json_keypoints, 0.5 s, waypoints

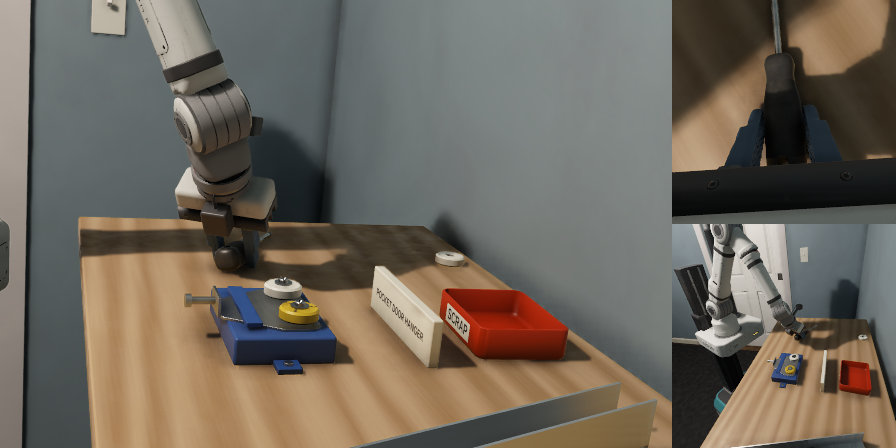R 469 183 15, 5 53 -85, 100 -9 0, 33. Base. Camera 718 -920 344, -11 96 -24, 99 14 10
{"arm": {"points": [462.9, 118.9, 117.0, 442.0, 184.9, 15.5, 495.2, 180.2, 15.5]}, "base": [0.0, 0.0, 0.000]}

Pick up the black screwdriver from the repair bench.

{"arm": {"points": [463.0, 118.7, 134.8, 459.0, 183.4, 33.3, 478.9, 181.6, 33.3]}, "base": [0.1, 0.0, 0.000]}
